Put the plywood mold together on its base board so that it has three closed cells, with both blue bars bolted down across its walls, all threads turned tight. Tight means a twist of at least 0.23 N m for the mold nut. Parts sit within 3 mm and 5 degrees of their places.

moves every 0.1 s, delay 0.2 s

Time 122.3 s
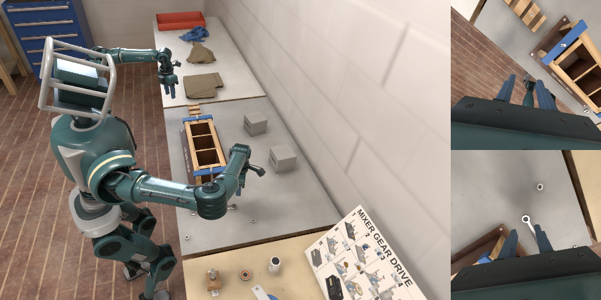C543 R519737438500600501484501401035e490664370 L421702575500600501575500434043e343653569

R521531480499507499500 L462489505500482501500
R510528490 L476493503500489501500
R504525497500501500500 L489497501
R501520500
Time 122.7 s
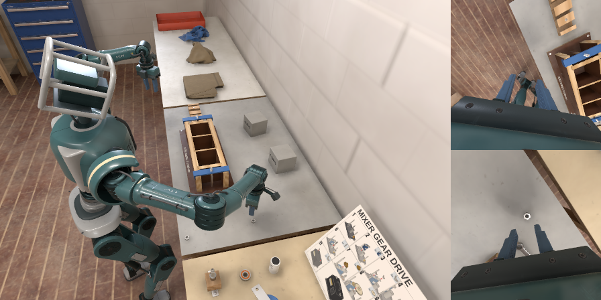C543 R531751426501600500472500404035e490670369 L402696576501600501592500460043e329660566

R500512500
hold
L499500500
R500500501
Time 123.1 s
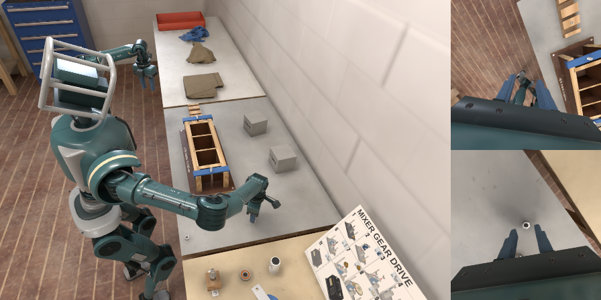C543 R531758426501600500471500404035e490672370 L400696576500600501592501462043e328660566

hold
hold
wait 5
R501506500
R501512499
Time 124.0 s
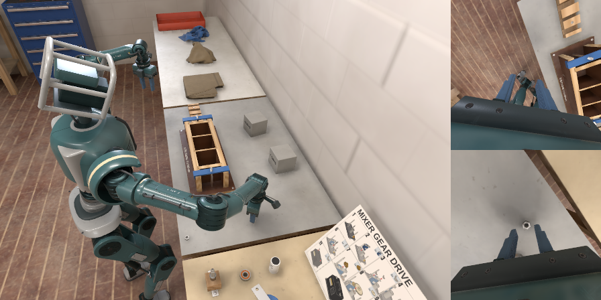C543 R531758426501600500471500404035e490672370 L400696576500600501592501462043e328660566

R501515498
R501515499
R500511499e501501503
R500506500
